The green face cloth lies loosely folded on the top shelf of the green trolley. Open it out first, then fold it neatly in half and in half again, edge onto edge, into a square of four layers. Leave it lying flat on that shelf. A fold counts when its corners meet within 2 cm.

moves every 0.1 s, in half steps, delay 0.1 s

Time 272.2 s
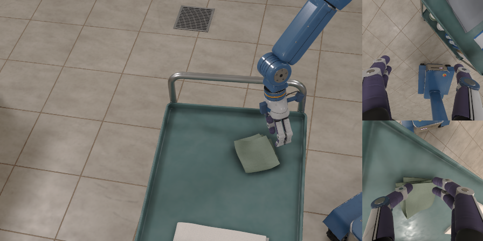C550 R543844523506598482536480409040t500471645i512528647m488528647e599738572 L586857405500600500447500585126t500575645i512426647m488426647e651760445

R509498505498500499500
hold
hold
hold
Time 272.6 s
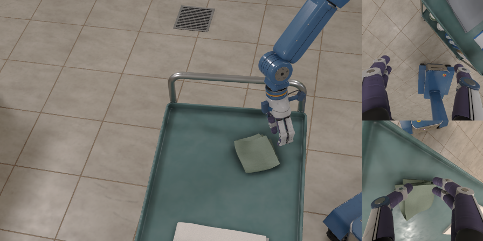C550 R544844524507598480536479409040t500471645i512528647m488528647e599738574 L586857405500600500447500585126t500575645i512426647m488426647e651760445

R502506507500492500500t500497500i500503500m500503500
R502516511502488501500t500496500i500504500m500505500
R503522510502490501500t500496500i500504500
R505524504501494503500
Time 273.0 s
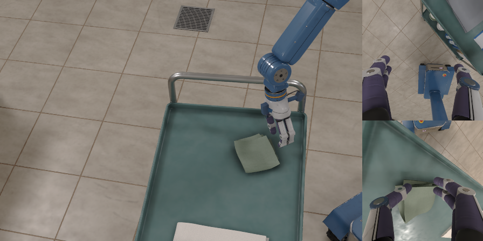C550 R544846525508598481541479411046t500468645i512531647m488531647e598739574 L586857405500600500447500585126t500575645i512426647m488426647e651760445

R504526501
R503524503502498501500
R501520504502496501500
R501518504504496501500
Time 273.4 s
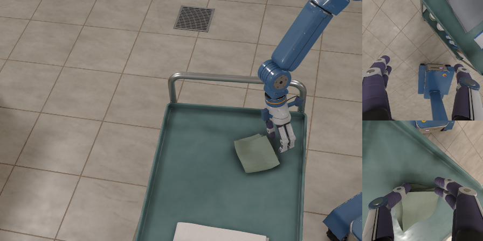C550 R544852524508598482544480413049t500467645i512532647m488532647e595741572 L586857405500600500447500585126t500575645i512426647m488426647e651760445

R499512504500498500500
R495506502496502499500
R495506502494508498500
R499506504496512499500
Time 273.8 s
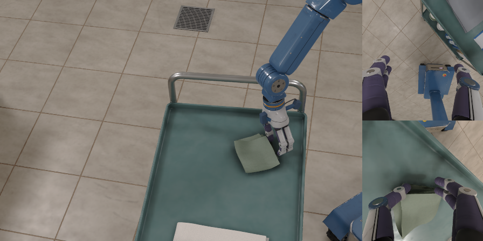C550 R543855524509598481544479413049t500467645i512532647m488532647e593743571 L586857405500600500447500585126t500575645i512426647m488426647e651760445

R501506504500510500500
R503506503504504501500
hold
Rt500498501
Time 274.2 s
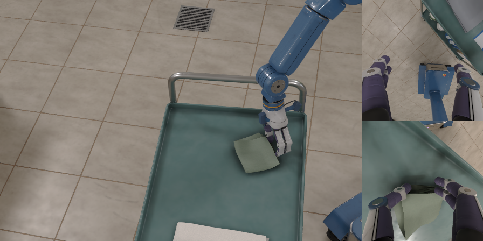C550 R543856524507598481540480411048t500468645i512532647m488532647e593743571 L586857405500600500447500585126t500575645i512426647m488426647e651760445

R503504503500500500500
hold
R503504503500500500500
R503506503504500501500
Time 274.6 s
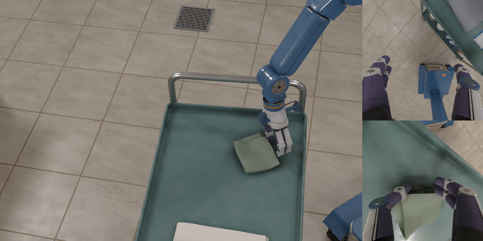C550 R543856524507598482540481410048t500468645i512532647m488532647e593743570 L586857405500600500447500585126t500575645i512426647m488426647e651760445

R504506501508500503500t500495501i500502500m500502500
R504506499506502502500t500494501
R504506499504504501500t500491501i500504500m500504500
R503504499502506501500t500491501
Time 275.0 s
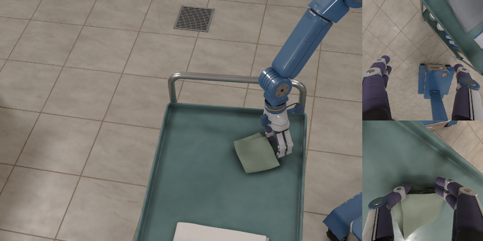C550 R543856524505599486540485409050t500466645i512534647m488534647e594743567 L586857405500600500447500585126t500575645i512426647m488426647e651760445

R503504499t500489501i500504500m500504500
R503504499500504500500m500503500
R503506499502504501500t500489500i500504500m500504500
R503506499500504500500t500490500
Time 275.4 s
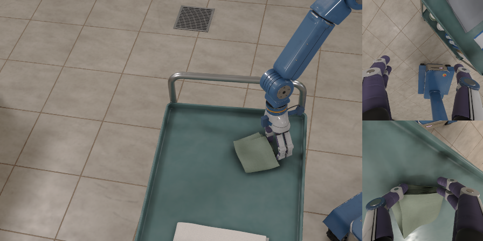C550 R543856523503599488537487408061t500460646i512538647m488538647e595742565 L586857405500600500447500585126t500575645i512426647m488426647e651760445

R504504499500504500500
hold
Rt500497500i500499500m500499500
Rt500505500i500496500m500496500
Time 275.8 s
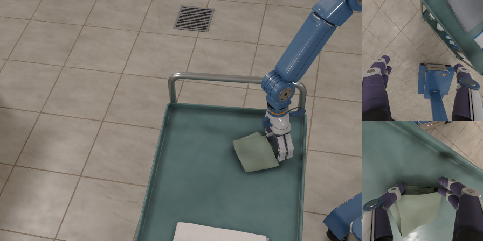C550 R543856522503599489535489407068t500454645i512540647m488540647e596742563 L586857405500600500447500585126t500575645i512426647m488426647e651760445

Rt500510499i500493499m500493499
Rt500513499i500491499m500491499
hold
Rt500506500i500495500m500495500
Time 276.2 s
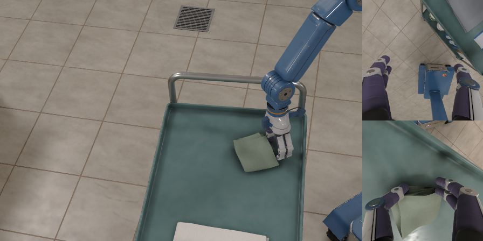C550 R543856522503599489535488407051t500464644i512532646m488532646e596742563 L586857405500600500447500585126t500575645i512426647m488426647e651760445

Ri500496500m500496500
hold
R501502503
Rt500500501i500500501
R503496503
R503488503
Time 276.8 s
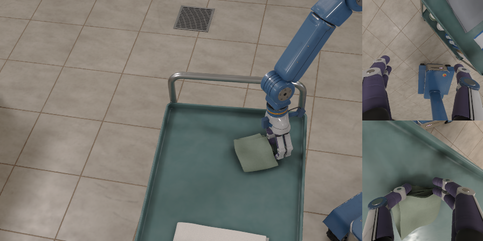C550 R543856522503599488535488407043t500468644i512528646m488528646e595742563 L586857405500600500447500585126t500575645i512426647m488426647e651760445

R503480503
R503472503i500499500m500499501
R503468503t500491500i500512500m500513501
R503468503t500495500i500508500m500508501
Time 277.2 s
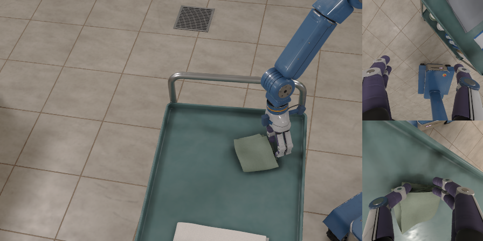C550 R543853522503599488535488407043t500468645i512528647m488528646e597740565 L586857405500600500447500585126t500575645i512426647m488426647e651760445

R503476503t500486500i500517500m500517500
R502486505503502499500t500489500
R502490505504504501500
R504490506
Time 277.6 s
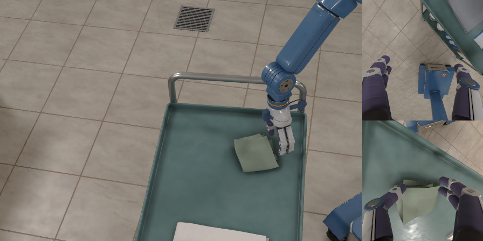C550 R544848522503599489534488407071t500455646i512544647m488543647e599738565 L586857405500600500447500585126t500575645i512426647m488426647e651760445

R504490506502502501500
R504490506502504501500
R504490506504504501500
R505492504
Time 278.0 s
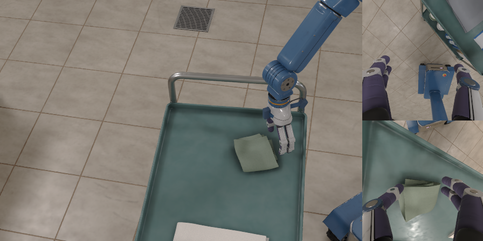C550 R544846523502599490532490406078t500452645i512547647m488547647e600737565 L586857405500600500447500585126t500575645i512426647m488426647e651760445

R505494504
hold
hold
hold
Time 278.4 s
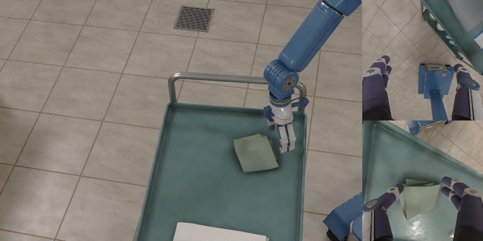C550 R544845523502600491532491406078t500452645i512547647m488547647e601737565 L586857405500600500447500585126t500575645i512426647m488426647e651760445

R492490505t500507500i500494500m500494500
R480480510t500502500i500499500m500499500
R472472513t500506500i500496500m500496500
R469470514500502500500t500505500i500495500m500495500
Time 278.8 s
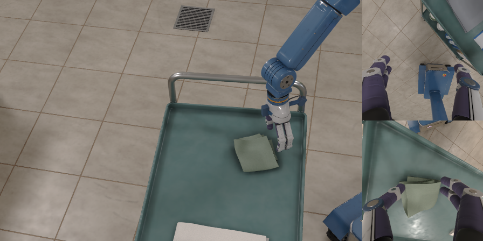C550 R542844524502600491532491406072t500456645i512544647m488544647e600737566 L586857405500600500447500585126t500575645i512426647m488426647e651760445

R479478512499508502500
R491492507497512503500t500505500i500495500m500495500
R496498505496518505500i500495500m500495500
R495498507494524504500t500504500i500497500m500497500
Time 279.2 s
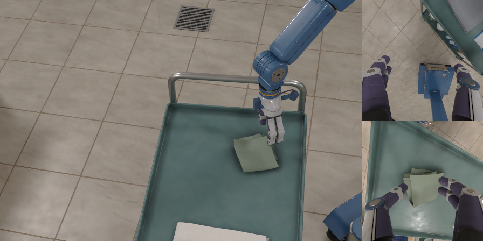C550 R537840525501599490527490404062t500461645i512539647m488539647e599738569 L586857405500600500447500585126t500575645i512426647m488426647e651760445

R494498511494530506500t500501500i500497500m500498500
R493498512491534507500t500504500i500497500m500497500
R494498511491534507500t500499500i500499500m500499500
R494496511492534505500t500499500
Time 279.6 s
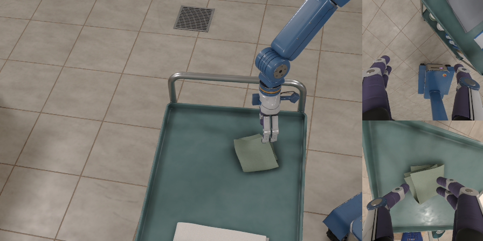C550 R535840526494599485507486401055t500464645i512536647m488536647e600737573 L586857405500600500447500585126t500575645i512426647m488426647e651760445

R492498510494534506500
R492498510493534508500
R494498511491534507500
R493498512489534507500
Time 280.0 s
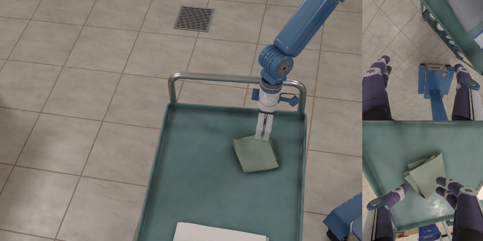C550 R532840527485597482483480403055t500463645i512535647m488535647e601736577 L586857405500600500447500585126t500575645i512426647m488426647e651760445

R495502513488532504500
R493502512486534503500
R495504513486532503500
R495504515486532503500
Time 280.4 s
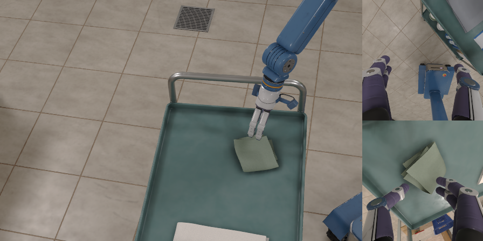C550 R530840529477595478461470413055t500463645i512535647m488535647e601736582 L586857405500600500447500585126t500575645i512426647m488426647e651760445

R496504516484532503500
R496504516484532503500
R496506516486532503500
R497506514486532503500
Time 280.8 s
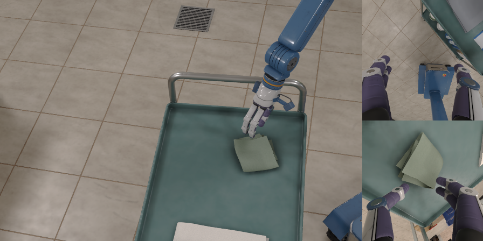C550 R528841530469591473443460428055t500463645i512535647m488535647e600737588 L586857405500600500447500585126t500575645i512426647m488426647e651760445

R500506513487528502500
R502504513489524502500
R504504512491518501500
R507506511493512502500
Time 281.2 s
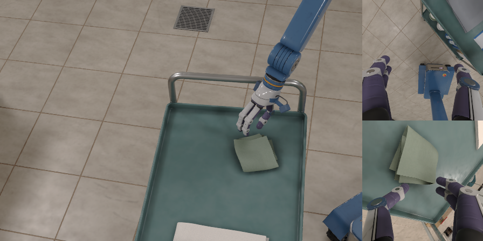C550 R525842531462588472431453445055t500463645i512535647m488535647e599739591 L586857405500600500447500585126t500575645i512426647m488426647e651760445

R509518512497508501500
R511530510
R512534509
R512534509
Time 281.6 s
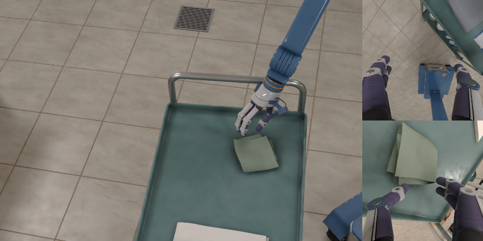C550 R525846532460587472428451451055t500463645i512535647m488535647e597740591 L586857405500600500447500585126t500575645i512426647m488426647e651760445

R514528509
R514522509501500498500
R514514509506500496500
R516508508508500490500
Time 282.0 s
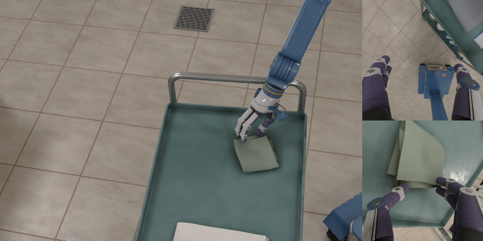C550 R525851532460587472428451451055t500463645i512535647m488535647e595742589 L586857405500600500447500585126t500575645i512426647m488426647e651760445

R519506507509500488500
R519504505509500486500
R519504505511500487500
R520504503511502487500
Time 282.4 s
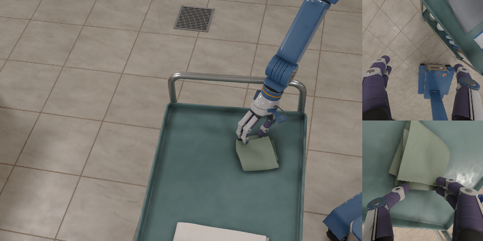C550 R527852531468592478424461448055t500464645i512535647m488535647e595741584 L586857405500600500447500585126t500575645i512426647m488426647e651760445

R516504502512502485500
R515504501511500483500
R510504502511500483500
R508504501510500484500t500496501i500502500m500502500
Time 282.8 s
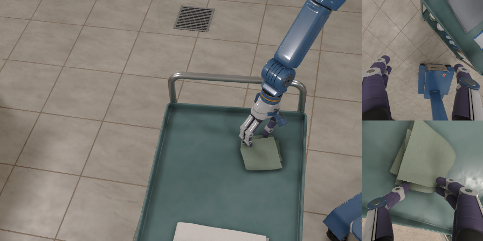C550 R530854531478597486421474445054t500464645i512535647m488535647e595741576 L586857405500600500447500585126t500575645i512426647m488426647e651760445

R508504501509500488500
R506500502507500492500t500493500i500504500m500504500
R504500501504502495500t500493500m500505500
Rt500492500i500506500m500507500
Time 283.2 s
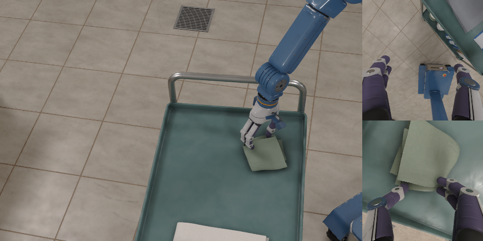C550 R531854530488599492419485444059t500461646i512537647m488537647e594743571 L586857405500600500447500585126t500575645i512426647m488426647e651760445

R501498503501500498500t500493500m500506500
R499498502t500492500i500507500m500507500
R500498500i500504500m500503500
R499496502502502501500t500495499
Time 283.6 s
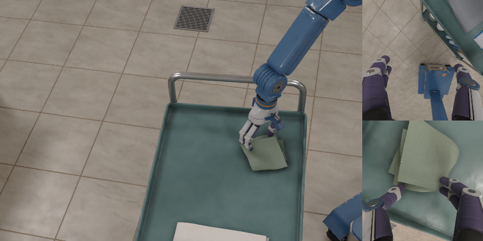C550 R531855529490599493418487443073t500453646i512543647m488544647e593743569 L586857405500600500447500585126t500575645i512426647m488426647e651760445

R499490502t500497499
R501482503i500501500m500501500
R501472503500500500500t500501500
R501466503i500503500m500503500
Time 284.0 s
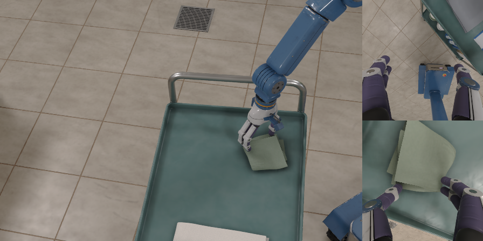C550 R530853529490599493418488444079t500449645i512545647m488545647e594743568 L586857405500600500447500585126t500575645i512426647m488426647e651760445

R499460502501500498500
R499458502
R501470503
hold
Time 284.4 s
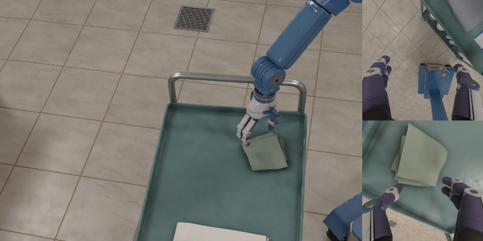C550 R530845529491599494418489444081t500450645i512547647m488548647e596740569 L586857405500600500447500585126t500575645i512426647m488426647e651760445

hold
hold
R504498506500506500500t500513501i500488500m500488500
R506498506500514500500
